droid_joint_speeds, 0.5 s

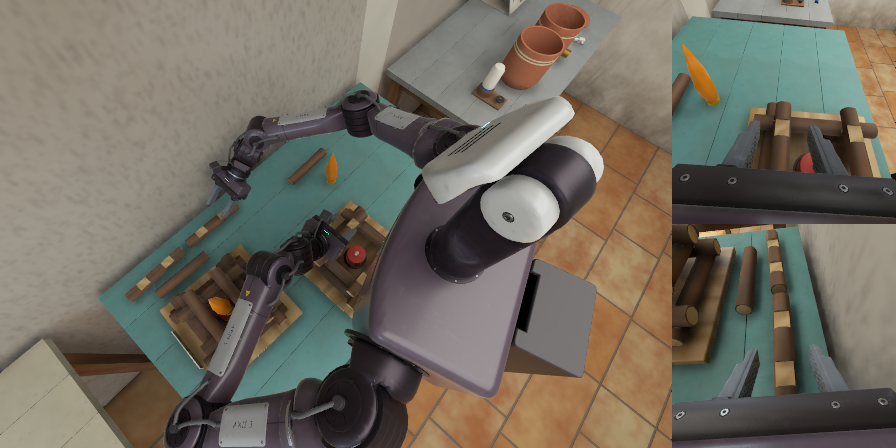R joints 62 27 -82 55 -39 22 -139, 635 -45 70, 21 74 -64, 96 -27 0, 55. L joints 52 34 -83 124 -43 -9 -127, 251 -129 184, -20 -78 -59, -97 25 -1, 52. Torso joints 791. Base. Camera 157 190 964, 13 -37 -92, -89 -45 5

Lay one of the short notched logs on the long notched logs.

[-0.03, -0.18, -0.06, -0.24, 0.07, 0.05, -0.04, 0.50, 0.00, 0.00, 0.00, 0.00, 0.00, 0.00, 0.00, 0.53, 0.000, 0.000, 0.000, 0.000]
